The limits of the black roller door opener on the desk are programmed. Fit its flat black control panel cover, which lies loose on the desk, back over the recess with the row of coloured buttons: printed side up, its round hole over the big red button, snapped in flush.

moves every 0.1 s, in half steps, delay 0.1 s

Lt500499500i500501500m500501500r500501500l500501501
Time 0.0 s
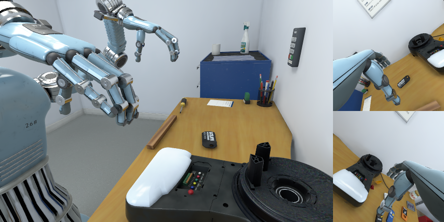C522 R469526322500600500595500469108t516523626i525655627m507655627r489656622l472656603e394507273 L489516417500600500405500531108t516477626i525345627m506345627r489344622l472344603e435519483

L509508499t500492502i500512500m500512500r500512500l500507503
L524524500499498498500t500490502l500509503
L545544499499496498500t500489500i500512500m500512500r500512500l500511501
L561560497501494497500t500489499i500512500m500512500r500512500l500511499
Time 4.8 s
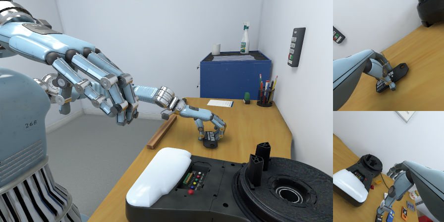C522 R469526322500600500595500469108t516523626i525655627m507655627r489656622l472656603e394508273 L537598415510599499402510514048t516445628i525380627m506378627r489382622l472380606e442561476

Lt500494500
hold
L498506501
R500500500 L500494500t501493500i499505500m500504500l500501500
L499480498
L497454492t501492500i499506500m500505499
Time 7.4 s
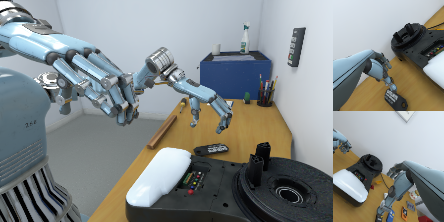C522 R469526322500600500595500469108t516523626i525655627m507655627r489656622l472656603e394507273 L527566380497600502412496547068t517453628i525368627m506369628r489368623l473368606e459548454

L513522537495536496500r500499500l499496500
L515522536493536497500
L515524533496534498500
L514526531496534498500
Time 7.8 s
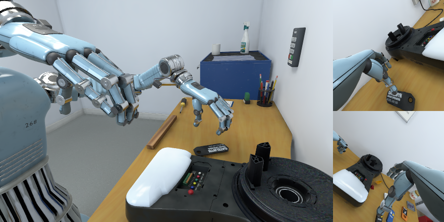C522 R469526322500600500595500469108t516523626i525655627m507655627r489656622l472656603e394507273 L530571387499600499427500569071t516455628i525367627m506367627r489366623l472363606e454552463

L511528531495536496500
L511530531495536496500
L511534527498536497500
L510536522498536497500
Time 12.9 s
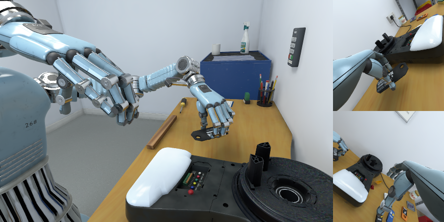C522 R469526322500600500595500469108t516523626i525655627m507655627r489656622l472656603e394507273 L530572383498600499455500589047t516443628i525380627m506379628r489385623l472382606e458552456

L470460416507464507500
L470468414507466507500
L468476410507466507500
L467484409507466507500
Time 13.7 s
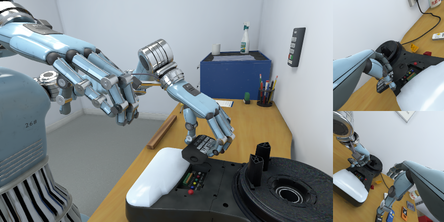C522 R469526322500600500595500469108t516523626i525655627m507655627r489656622l472656603e394507273 L517563346487599507417485554047t516443628i525380627m506379628r489385623l472382606e465541430

L484522455504486502500
L490522475
L496514491
hold
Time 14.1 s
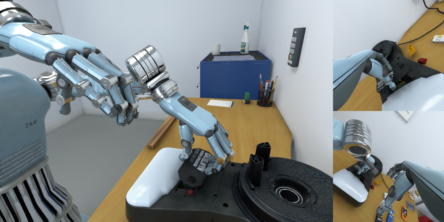C522 R469526322500600500595500469108t516523626i525655627m507655627r489656622l472656603e394507273 L514567337484598509413482546047t516443628i525380627m506379628r489385623l472382606e465541418

hold
hold
L498510501502502499500
L497520502505504497500
L496522501
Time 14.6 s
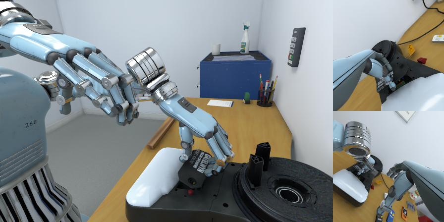C522 R469526322500600500595500469108t516523626i525655627m507655627r489656622l472656603e394507273 L514568337485598509413482546047t516443628i525380627m506379628r489385623l472382606e465542419

L498518501502502499500
L500512500
L500508500e501498504
hold
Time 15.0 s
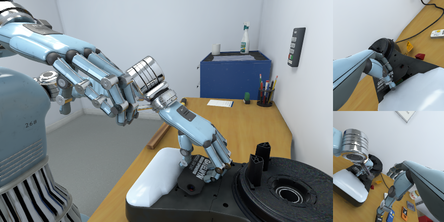C522 R469526322500600500595500469108t516523626i525655627m507655627r489656622l472656603e394507273 L513572337486598511414482548047t516443628i525380627m506379628r489385623l472382606e465544419

Lt500494500i500505500m500504499
Lt500498500i500502500m500501500
Lt500501500i500499500m500499500r500499500l500499500
Lt500503500i500497500m500497500r500496500l500496500
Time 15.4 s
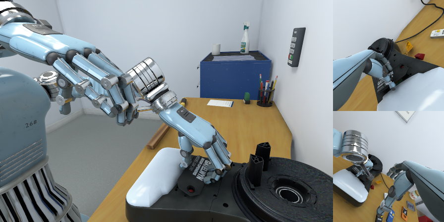C522 R469526322500600500595500469108t516523626i525655627m507655627r489656622l472656603e394507273 L513573337486598511414483548048t516443628i525380627m506378628r489385623l472382606e465544420

Lt500503500i500497500m500497500
hold
Li500498500
Li500499500
L498498501
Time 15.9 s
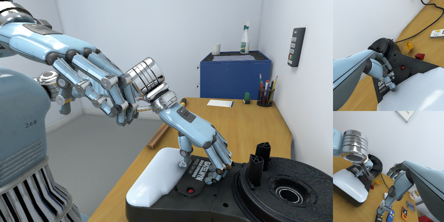C522 R469526322500600500595500469108t516523626i525655627m507655627r489656622l472656603e394507273 L513573337486598511414483548054t516447628i525376627m506375628r489381623l472379606e465544420

L498490501
L500482500499500498500t501494499i500506500m500506499r500506500l500506500
L500484500497500495500t501488499i500512500m500512499r500512500l500512500
L498494501494500492500t500488499i500512500m500512500
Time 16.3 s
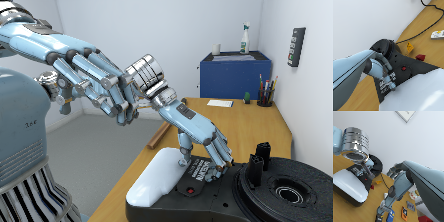C522 R469526322500600500595500469108t516523626i525655627m507655627r489656622l472656603e394507273 L513570337487599511414484548047t516443627i525379627m506378627r489384623l472382606e465543419

L498500504493498490500t500490501i500512500m500512500r500505500l500505500
L498502504492498491500i500505500m500505500r500502500l500502500
L498502501492500491500i500505500m500505500
L498504501493500493500t500497499i500501500m500501500
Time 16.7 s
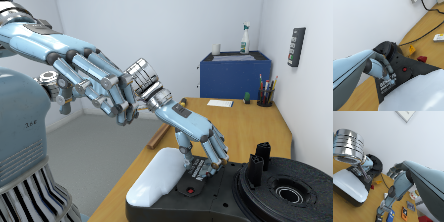C522 R469526322500600500595500469108t516523626i525655627m507655627r489656622l472656603e394507273 L513571337494600505412492548022t516430628i525392627m506391627r489392623l472390606e465545423

L497502502493498493500t500497500i500502500
L497502502493498493500t500499499m500501500
Lt500499500i500502500
L500500500499500498500t500501499i500501500
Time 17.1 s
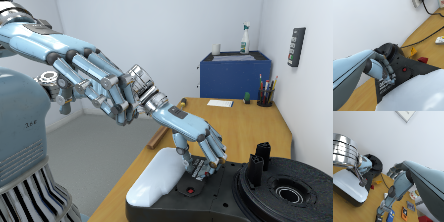C522 R469526322500600500595500469108t516523626i525655627m507655627r489656622l472656603e394507273 L513571337499600500412499547017t517427628i525394627m506392627r489393623l472391606e465548426

L500500500t500501499m500501500
Li500499500
L498500501
L498506501
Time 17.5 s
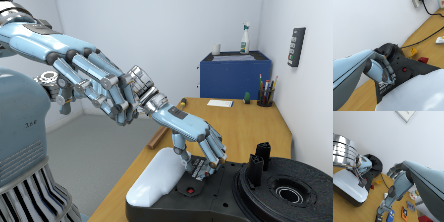C522 R469526322500600500595500469108t516523626i525655627m507655627r489656622l472656603e394507273 L514571337500600500412500547017t517428627i525394627m506394627r489393623l472391606e464548427

L498514501
L500516500
L500514500
L500520500
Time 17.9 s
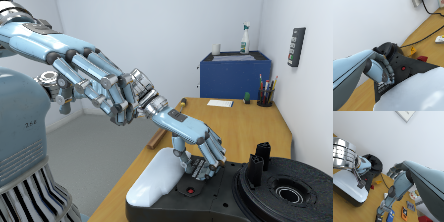C522 R469526322500600500595500469108t516523626i525655627m507655627r489656622l472656603e394507273 L513573337500600500412500547017t516428627i525394627m506394627r489393623l472391606e464549427

L500526500
L501532502
L501534502
L501536502
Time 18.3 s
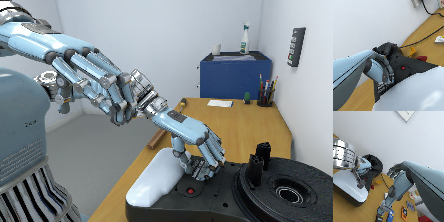C522 R469526322500600500595500469108t516523626i525655627m507655627r489656622l472656603e394507273 L513573337500600499412501547017t516427626i525394627m506394627r489393623l472391606e464550427

Lt500501500
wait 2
L503514501
L503490501
L502466503t500502501
L502442506t500503502i500494500m500494500r500494500l500494500e503468501
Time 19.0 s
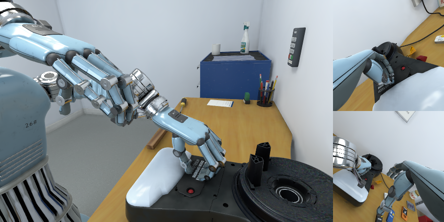C522 R469527322500600500595500469108t516523626i525655627m507655627r489656622l472656603e394508273 L513573337499600500412499547017t516428626i525394627m506394627r489393623l472391606e464550427

L502430513t500515502i500482500m500482500r500485500l500482500e503458505
R500500500 L507426522t501522502i500472500m500471500r500475500l500472500e502456511
L510428532t500532501i500468500m500474502r500468500l501466499
L513432544t500532500i500472500m500473500r500470499l500471496
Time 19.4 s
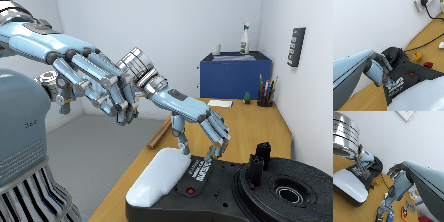C522 R469526322500600500595500469108t516523626i525655627m507655627r489656622l472656603e394507273 L514559340500600500412500547047t516441628i525377628m506377628r489378623l472373607e465542427

L515446548t500526497m500479499l500481493
L517458549i500489499m500485498r500489499l500496498
L514472541r500494500l501501500
L509482530
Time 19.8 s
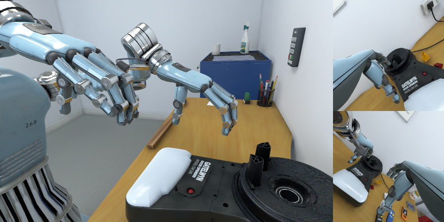C522 R469526322500600500595500469108t516523626i525655627m507655627r489656622l472656603e394507273 L518547350500600500412500547108t516475627i525348628m507347628r489348622l472344603e465536433

L504492517t500501499
hold
R498500501
hold
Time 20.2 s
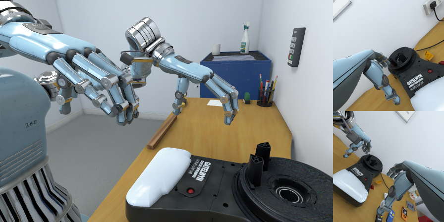C522 R469526322500600500595500469108t516523626i525655627m507655627r489656622l472656603e394507273 L519545354500600500412500547108t516477626i525345627m507345627r489344623l474348606e464535436

hold
hold
hold
hold
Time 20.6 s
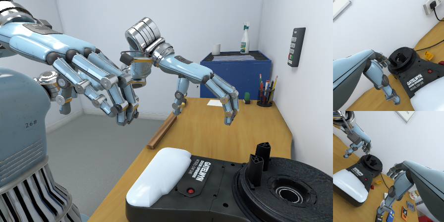C522 R469526322500600500595500469108t516523626i525655627m507655627r489656622l472656603e394507273 L519545354500600500412500547108t516477626i525345627m507345627r489344623l474348606e464535436

hold
hold
hold
hold
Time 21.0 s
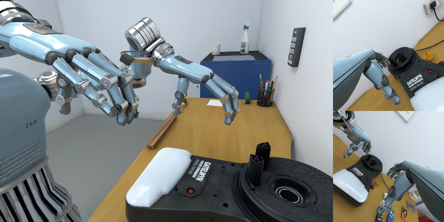C522 R469526322500600500595500469108t516523626i525655627m507655627r489656622l472656603e394507273 L519545354500600500412500547108t516477626i525345627m507345627r489344623l474348606e464535436

done
